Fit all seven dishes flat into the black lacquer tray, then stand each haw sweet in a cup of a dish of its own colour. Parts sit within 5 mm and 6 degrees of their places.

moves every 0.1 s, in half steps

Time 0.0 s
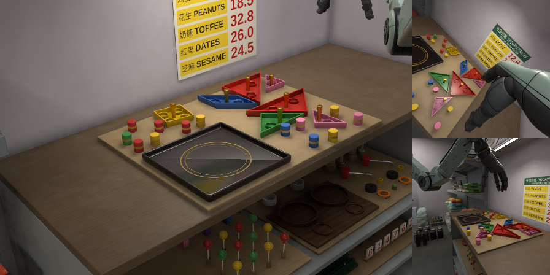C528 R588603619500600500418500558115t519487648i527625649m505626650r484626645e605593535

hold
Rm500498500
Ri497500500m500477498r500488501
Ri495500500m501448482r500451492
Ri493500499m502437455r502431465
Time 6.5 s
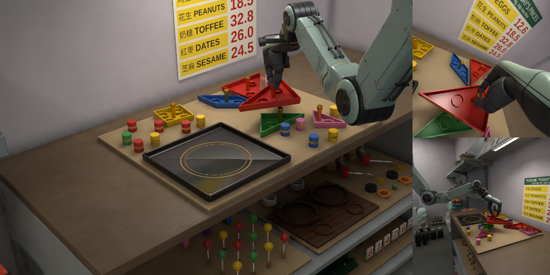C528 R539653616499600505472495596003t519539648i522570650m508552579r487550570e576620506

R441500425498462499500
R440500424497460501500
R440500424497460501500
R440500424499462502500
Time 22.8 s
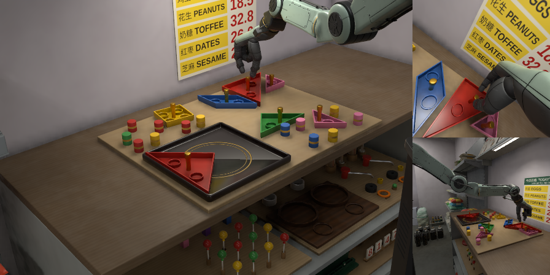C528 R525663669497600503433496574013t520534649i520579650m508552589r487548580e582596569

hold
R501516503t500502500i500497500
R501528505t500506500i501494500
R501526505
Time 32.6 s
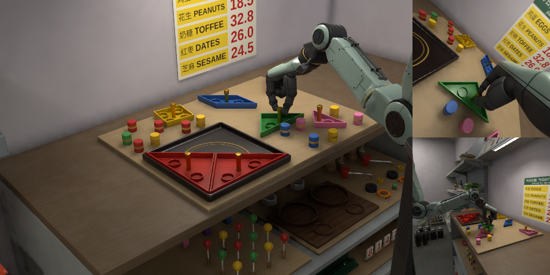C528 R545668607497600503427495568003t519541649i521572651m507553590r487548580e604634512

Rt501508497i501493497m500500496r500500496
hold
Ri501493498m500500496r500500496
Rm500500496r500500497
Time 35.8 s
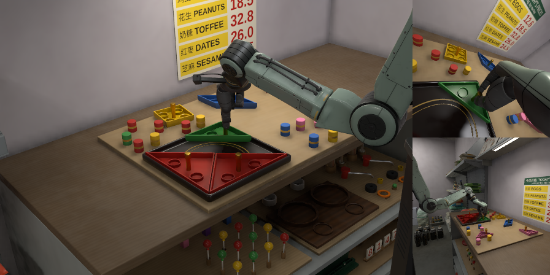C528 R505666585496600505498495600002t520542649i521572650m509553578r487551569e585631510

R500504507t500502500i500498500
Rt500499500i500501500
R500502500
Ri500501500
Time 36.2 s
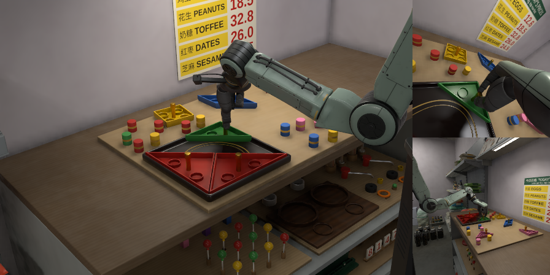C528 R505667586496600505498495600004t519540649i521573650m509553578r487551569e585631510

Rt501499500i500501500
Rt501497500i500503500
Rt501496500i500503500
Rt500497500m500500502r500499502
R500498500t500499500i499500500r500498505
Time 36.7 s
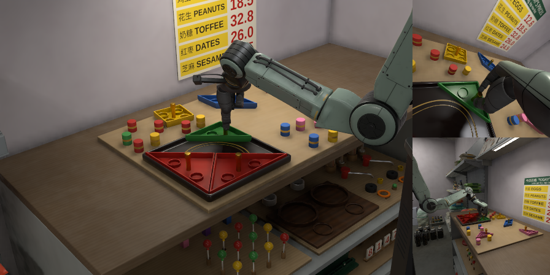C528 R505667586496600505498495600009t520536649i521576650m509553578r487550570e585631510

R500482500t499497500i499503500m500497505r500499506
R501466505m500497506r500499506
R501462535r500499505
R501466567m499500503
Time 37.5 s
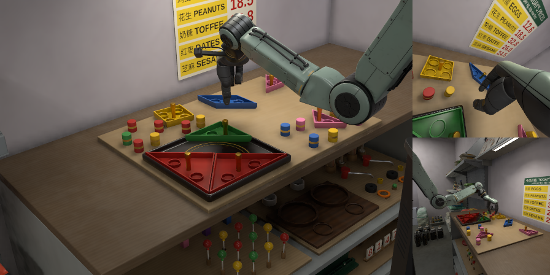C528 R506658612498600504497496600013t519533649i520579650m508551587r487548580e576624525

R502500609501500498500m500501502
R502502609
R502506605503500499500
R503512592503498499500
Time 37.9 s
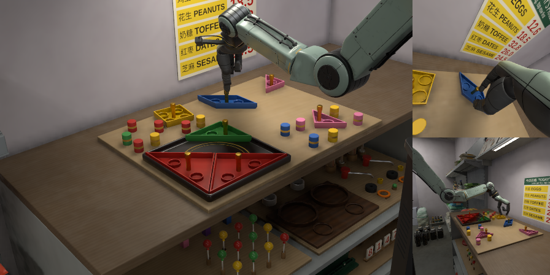C528 R507658636499600504497496600013t519533649i520579650m508552589r487548580e570615540

R503520559
R501524526
R500518504
hold
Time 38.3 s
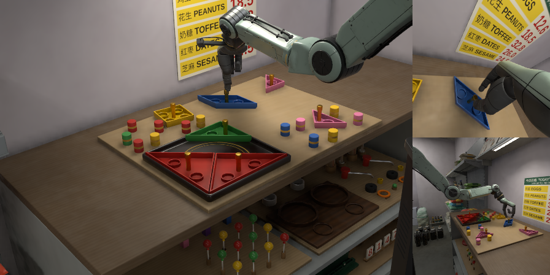C528 R507662644500600504496496600013t519533649i520579650m508552589r487548580e568610546

hold
hold
R498516499t500503500i500497500
R498528499t500506500i501493500
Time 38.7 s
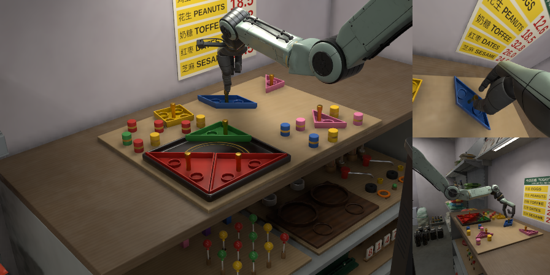C528 R507664644499600505496495600012t519534649i520579651m508552589r487548580e568611545

R498526499t500506500
R500516500t500506500i501493500
R500508500t500505500i500494500
Rt500501499i500497499
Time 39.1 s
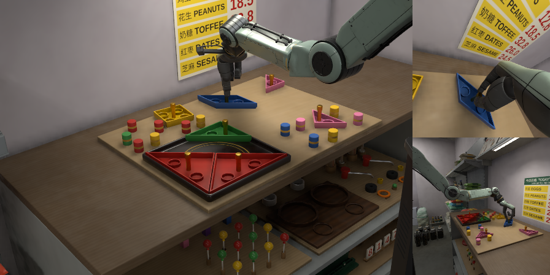C528 R507668644499600505496495600003t519540649i521572651m508552589r487548580e568611545

Rt501504498i501495498r500500499
Rt501507497i501493497m500500496r500500496
hold
Rm500500496r500500496
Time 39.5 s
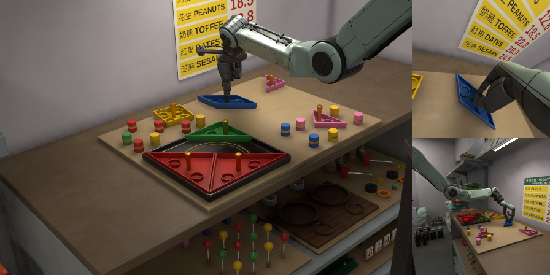C528 R507668644499600505496495600002t519540648i521570650m508552586r487548576e568611545

R500496500m500500496r500500497
R499482497t500506499m500500496r500500497
R498464492500498500500m500500496r500501497
R487444470500490500500
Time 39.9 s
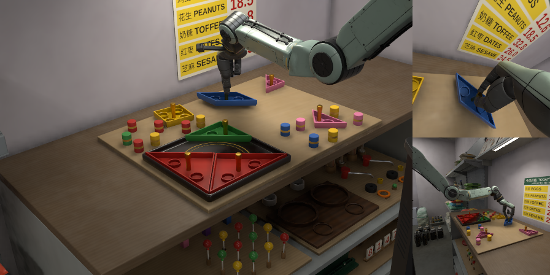C528 R507664643499600505495495600002t519540649i521570650m508552581r487549572e569611545

R477434443498484499500t501507498m500501497r500501498
R468444419498476499500
R462464405500472500500r500501498
R461480399500470500500
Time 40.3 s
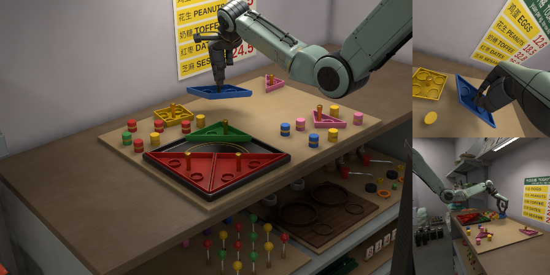C528 R500653627498600505479495598003t519540648i521570650m508553578r487550570e570617536

R459490398498468499500
R459498398498468499500
R457500397498468499500
R458500396498468499500
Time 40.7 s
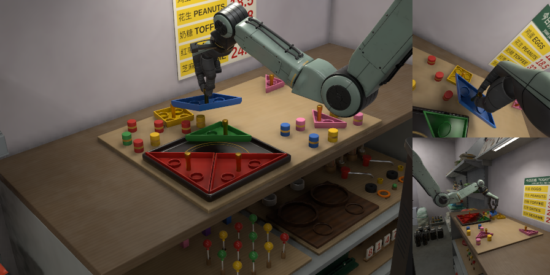C528 R491652605498600505456495590003t519540648i521570650m508553578r487550569e573623525

R458500396497468501500
R460500397497468501500
R459502398500470500500
R461516406500472500500
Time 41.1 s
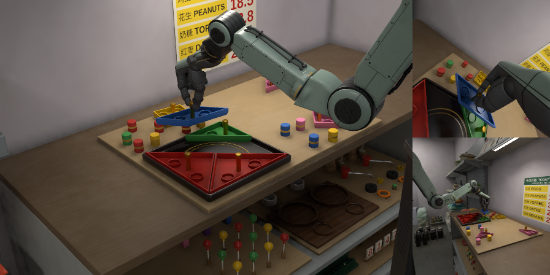C528 R482652582497600504436495577003t519540648i521570650m508553578r487550569e574626517

R466530418497474501500
R480538450497484501500
R492538482
R499524497
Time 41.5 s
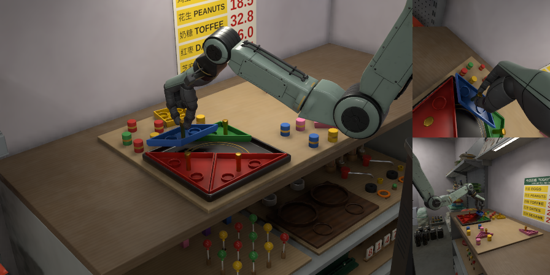C528 R477659570497600503427496568003t519540648i521570650m508553578r487550569e576628512

hold
hold
hold
R500504500498502499500
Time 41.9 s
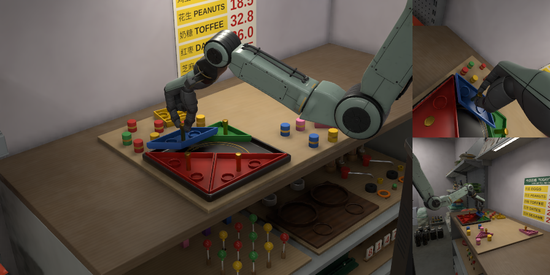C528 R477660570497600503427496569003t519540648i521570650m508553578r487550569e577628512

R502508501497506498500
R500514500
R501520498
R501522498
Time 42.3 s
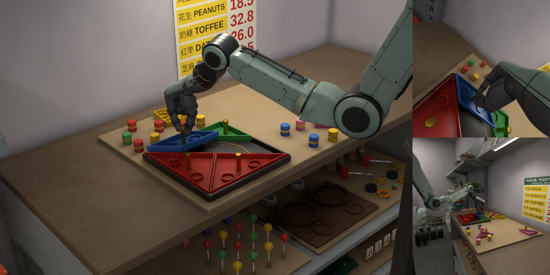C528 R477663570498600501429498571003t519540648i521570650m508553578r487550569e577628512

R500518500
R495512501
R490506501t501505499i500495499
R493502500t500502500i500498500
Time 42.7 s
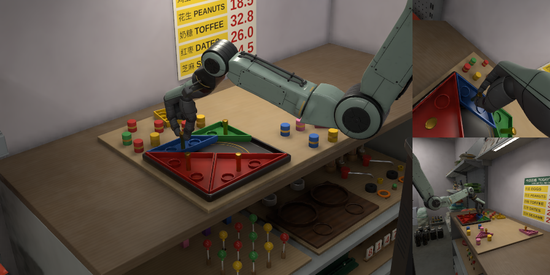C528 R476666570498600501429497570003t519540648i521570650m508553578r487550569e576628512

R500504500t500499500i500500499
Ri500501500
Ri500501500
Rt500499500i500501500
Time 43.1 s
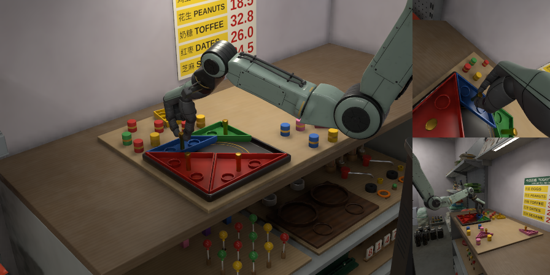C528 R476667570498600501429497570005t519539649i521572650m508553578r487550569e576628512

Rt500497500i499503500
Rt500496500i499504500
Rt501498500m500500502r500499502
R500496500t501500500m500498504r500498506
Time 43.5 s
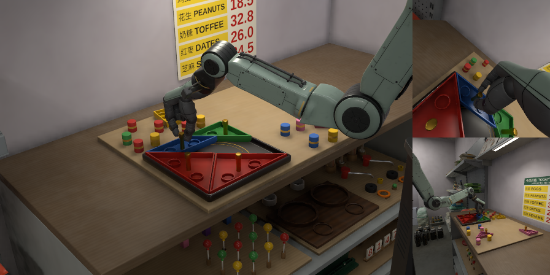C528 R476667570498600501429497570010t519535649i521576650m508553579r487550570e576628512

R500484500t501498500i500503500m500497505r500499507
R498470503t500498500m500498505r500499507
R496454523500494500500m500500503
R492442546500488500500m500500503r500500503
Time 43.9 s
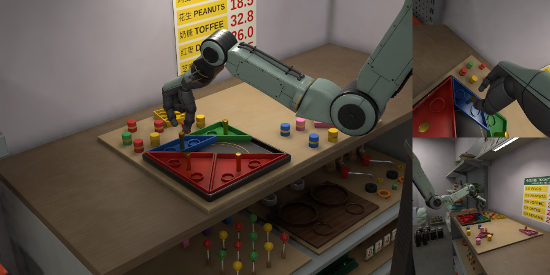C528 R475661572498600501428497569012t519534649i521578650m509551585r487548578e575627514

R486448573501482503500m499500503
R483466590500476500500
R482474596500474500500m500501502
R483478598502476501500
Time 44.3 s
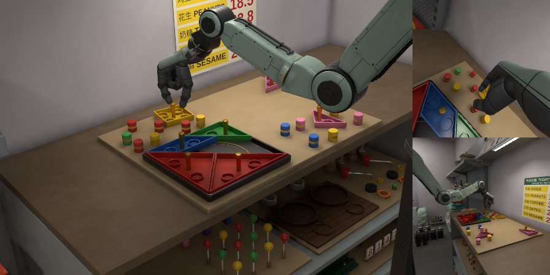C528 R471652593497600501416497554012t519534649i521579650m508551588r487549580e567620527

R483480598501476503500
R484480597501474503500m500501501
R484482592502476501500
R485484583502480501500
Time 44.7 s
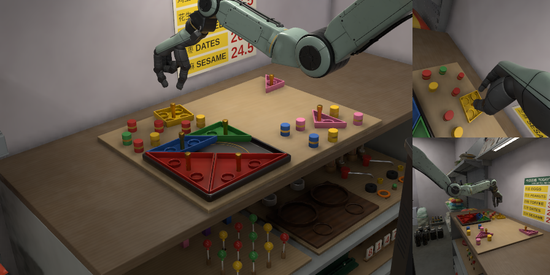C528 R468648611497600501408497539013t519534649i521579650m508552589r487549580e560606544

R488486565502484501500
R492488542502490501500
R496494519501494503500
R499498506
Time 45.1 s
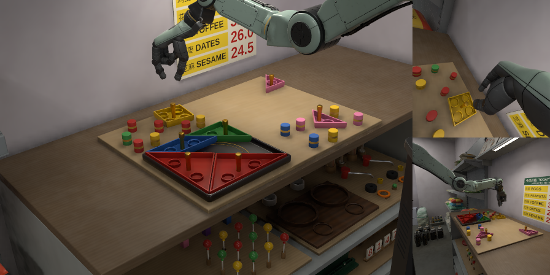C528 R466646622496600501405496531013t519534649i521579650m508552589r487549580e557596554

hold
R500500500
hold
R500508500e501510498
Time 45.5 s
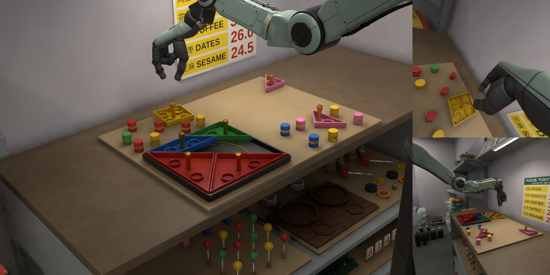C528 R466646622495600501405495531013t519534649i521579650m508552589r487549580e557596554

R500522500e500524500
R501538498e501538498
R500548500e501542498
R500552500e500542500
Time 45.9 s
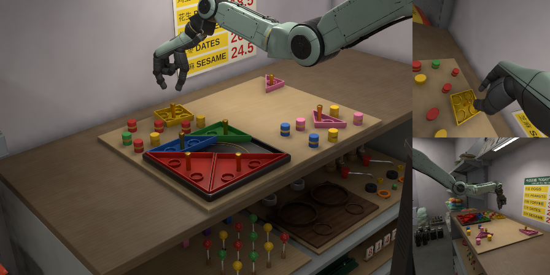C528 R466655622496600501405496531013t519534649i521579650m508552589r487549580e557603553

R500546500e500542500
R500538500e500542500
R502528501e500542500
R502512501e500526500
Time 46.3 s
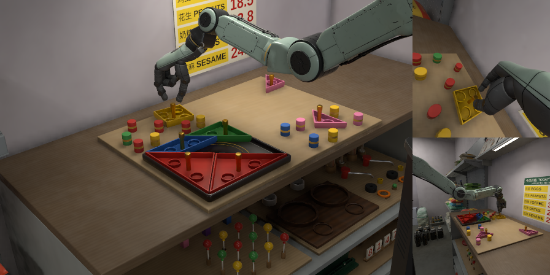C528 R466663622495600501405495531013t519534649i521579650m508552589r487549580e557612553

R500502500
hold
hold
hold
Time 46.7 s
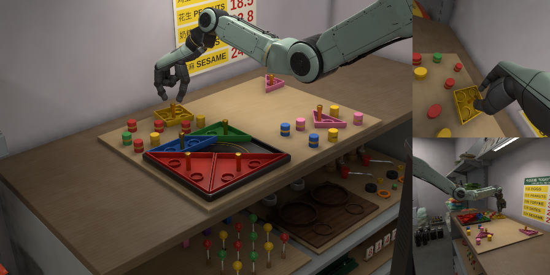C528 R466663622495600501405495531013t519534649i521579650m508552589r487549580e557613554

R500516500t500501500i500498500
R501528498t500505500i500495500
R501526498i500494500
R502516501t500504500i500494500
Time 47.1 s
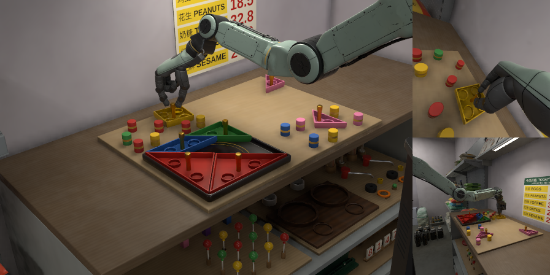C528 R466668622496600501405496530006t520538649i521573650m508552589r487549580e557614553

R502508501t500504500i501494500
Rt500504500i501494500
Rt500501499i500497499
Rt501504499i501494498m500500498r500500498
Rt501506498i501494497m500500496r500500496
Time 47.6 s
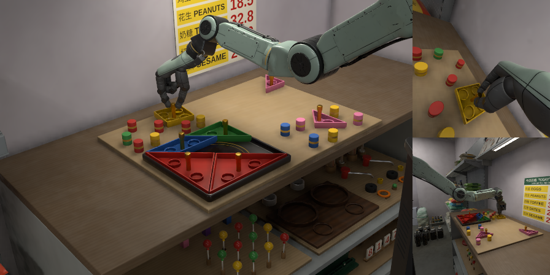C528 R466668622495600501405495531003t520539649i521570651m508552589r487549580e557614553

Rt500508498i501494498
R501498498m500500496r500500496
R501486498m500500496r500500497
R502470497500502500500i501493498m500500496r500500497
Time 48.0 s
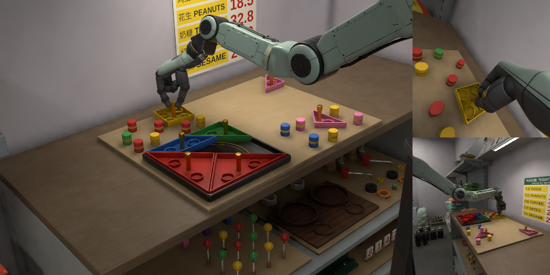C528 R466667622495600501405495531002t519540648i521570650m508552583r487549574e557614553

R512458486501506498500m500500496r500501497
R522450473501508498500
R528450463500510500500t501506498m500501497r500501498
R535462455500514500500
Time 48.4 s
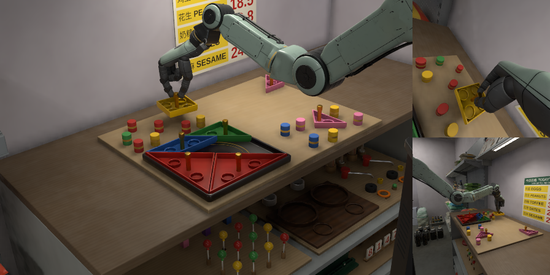C528 R470658618496600502406495535002t519540648i521570650m508552579r487550571e560621548

R540474449498516499500r500501498
R546482443498518499500
R553486436498520499500
R557492429498522499500
